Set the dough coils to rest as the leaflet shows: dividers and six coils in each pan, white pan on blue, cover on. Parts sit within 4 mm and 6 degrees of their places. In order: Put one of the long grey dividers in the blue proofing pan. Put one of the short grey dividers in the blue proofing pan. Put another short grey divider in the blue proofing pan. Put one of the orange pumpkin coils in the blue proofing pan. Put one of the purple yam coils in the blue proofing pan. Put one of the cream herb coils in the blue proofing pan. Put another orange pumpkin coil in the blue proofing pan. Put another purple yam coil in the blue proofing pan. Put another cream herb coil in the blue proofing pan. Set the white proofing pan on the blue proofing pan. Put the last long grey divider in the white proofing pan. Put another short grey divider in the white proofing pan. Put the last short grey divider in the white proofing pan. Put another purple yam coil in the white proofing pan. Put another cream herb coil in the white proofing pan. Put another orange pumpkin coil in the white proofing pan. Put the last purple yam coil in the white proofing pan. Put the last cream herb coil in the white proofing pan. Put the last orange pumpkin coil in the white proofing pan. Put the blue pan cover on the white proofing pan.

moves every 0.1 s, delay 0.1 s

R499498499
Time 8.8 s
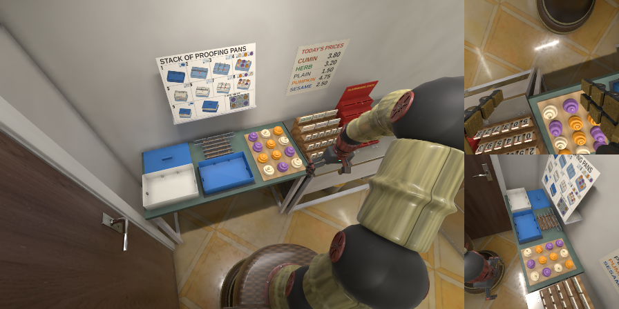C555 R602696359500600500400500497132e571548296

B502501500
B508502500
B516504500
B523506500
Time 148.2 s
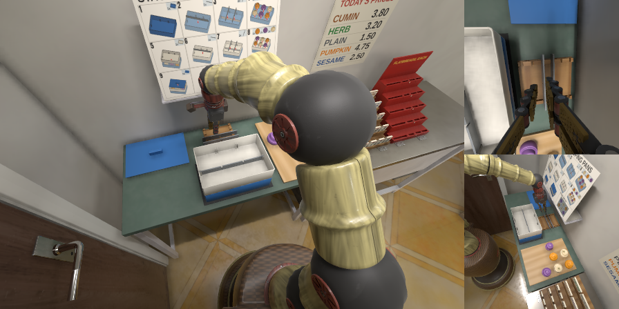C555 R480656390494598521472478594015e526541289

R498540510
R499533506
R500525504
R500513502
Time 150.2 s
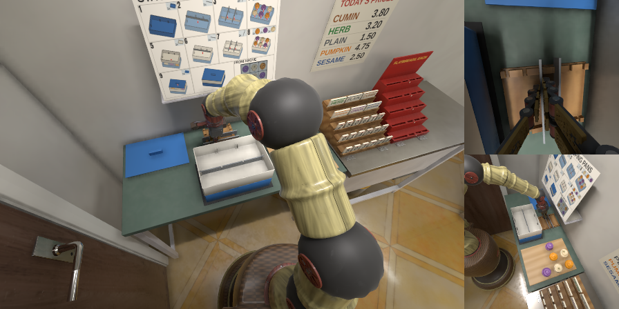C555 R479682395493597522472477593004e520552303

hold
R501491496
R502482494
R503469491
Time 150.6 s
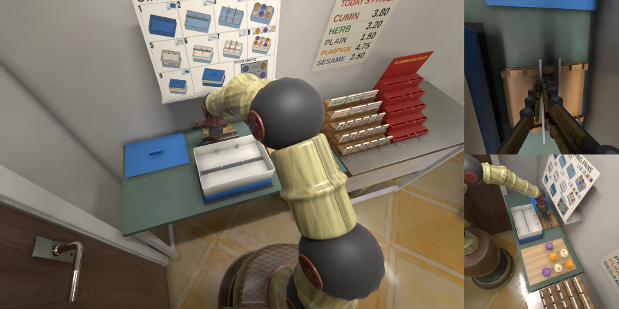C555 R479680394493597522472477593003e520552302

R504461490
R504454490
R504452489
R505451486500498499500
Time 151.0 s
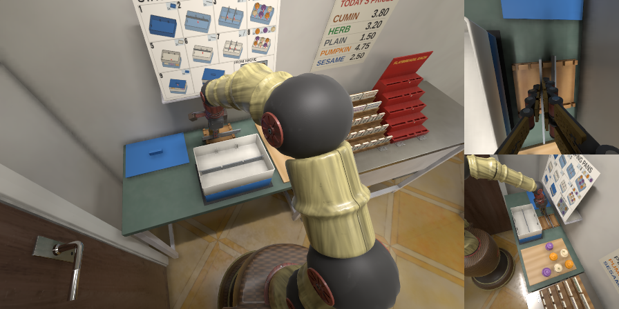C555 R480664391493597523472476593003e524545294

R505453483499494498500
R507462476498485496500
R508474470497476494500
R509488467497471492500
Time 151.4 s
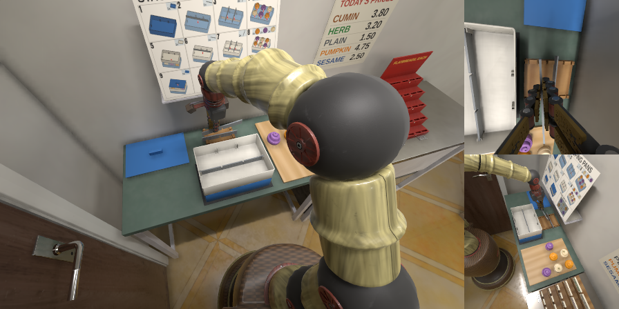C555 R482647383493598521457478588003e529538283

R509497466497468492500
R508501466496467493500
R508501467495467494500
R508501467495467494500
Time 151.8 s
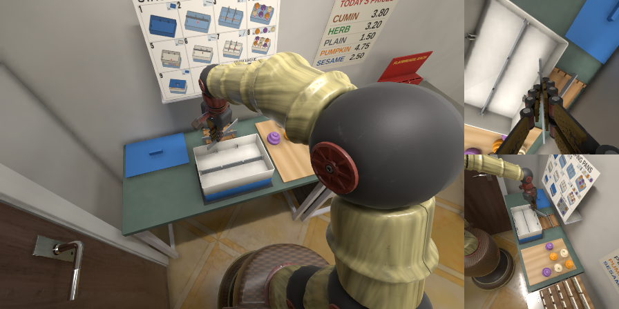C555 R485645369495599514420488559003e532534274

R509502467496467495500
R509501467496467496500
R509500466495467496500
R508500468495469496500
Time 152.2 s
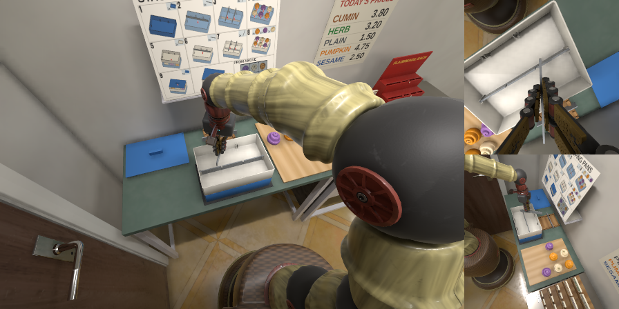C555 R489647355497600507401496514003e535532268

R507501471496471497500
R505501477497477499500
R504499485497485500500
R503498492498493500500
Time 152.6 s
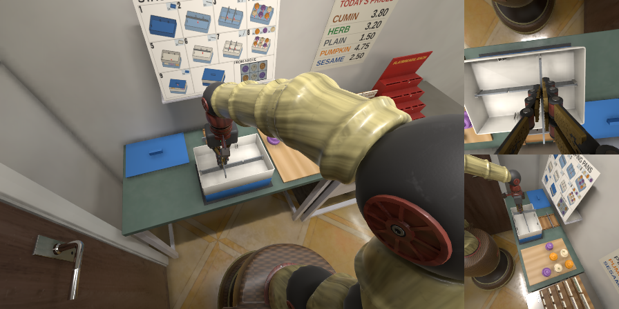C555 R491647344499600501403499476003e538531262

hold
R501499499
hold
R501499499501500500500
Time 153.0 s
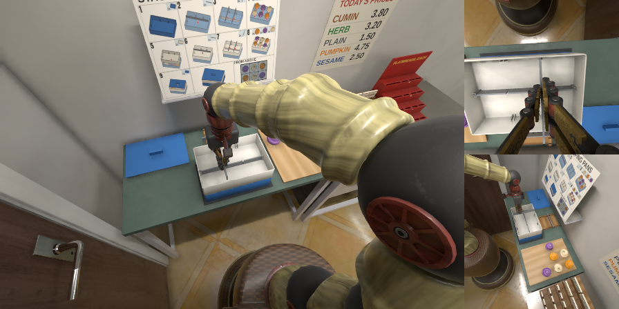C555 R491648343499600500404499472003e538531261

R501499500503499500500
R500501501506499501500
R500504500505499501500
R501506499
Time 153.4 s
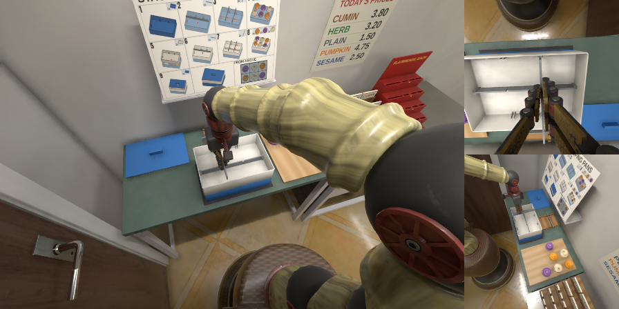C555 R491648344498600505404500471003e539531260

R502505497
R502503496
R502502496499500500500
R501504498497500499500
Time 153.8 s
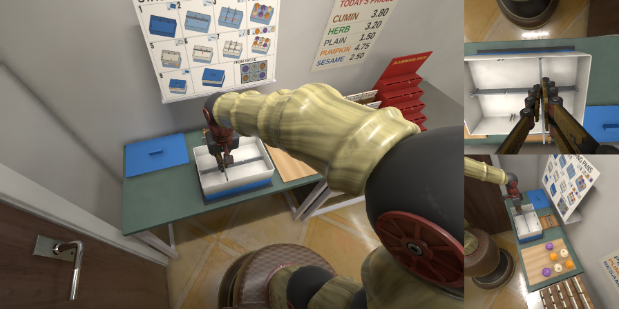C555 R491651343498600506404500471003e539531259

R500511501496500499500
R500517502496500499500
R500517501498500499500
R501514500
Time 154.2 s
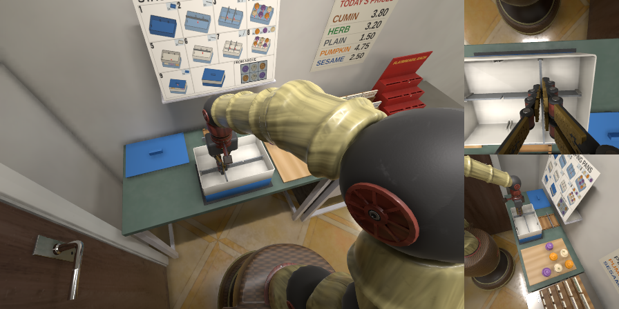C555 R491657343500600500404500471003e536532265

R501513499
R501514499
R501513499
R501510499
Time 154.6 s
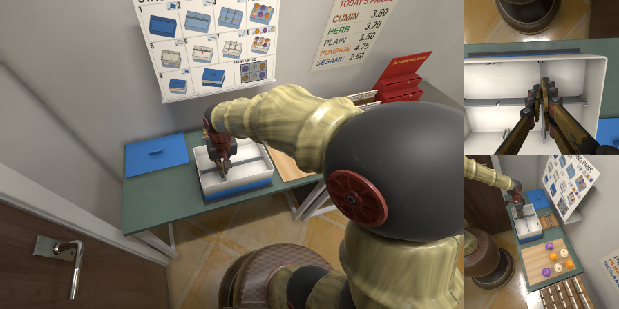C555 R491664343501600500404501471003e534534268

R501504499
hold
hold
R501500499500500500510
R501500499500500500509
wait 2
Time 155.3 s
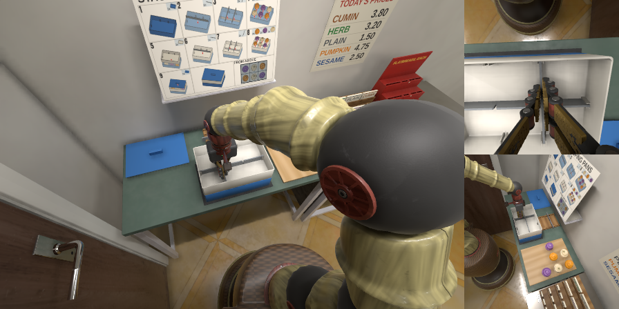C555 R491666343501600500404501471003e533535270

hold
hold
hold
hold
